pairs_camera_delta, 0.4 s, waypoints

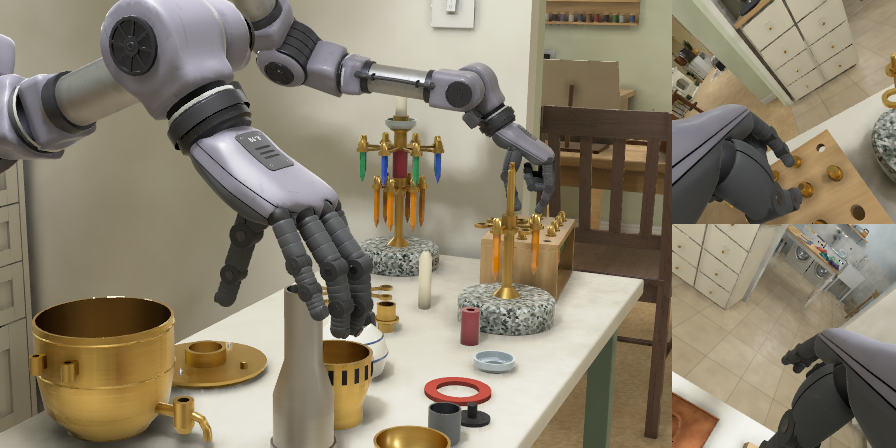R -35 61 804, -1 98 22, 88 11 -45, 96, tips 15 -12 123, 26 105 124, 5 106 125, -16 106 122, -40 102 103. L 327 -33 1770, -1 98 22, -96 -7 28, 12, tips 14 -28 124, 22 -65 125, 5 -43 74, -11 -40 66, -27 -38 59. Base. Camera 506, 1 -98 -22

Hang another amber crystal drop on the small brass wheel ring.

R: position x=+0 y=+0 z=+0 | L: position x=+0 y=+2 z=+5 rotation rx=+0.1 ry=-0.6 rz=-0.3 grip=+1 thumb thumb_x=+0 thumb_y=+0 thumb_z=+0 index index_x=+0 index_y=+0 index_z=+0 middle middle_x=+0 middle_y=+0 middle_z=-1 ring ring_x=+0 ring_y=+0 ring_z=-1 little little_x=+0 little_y=+0 little_z=+0
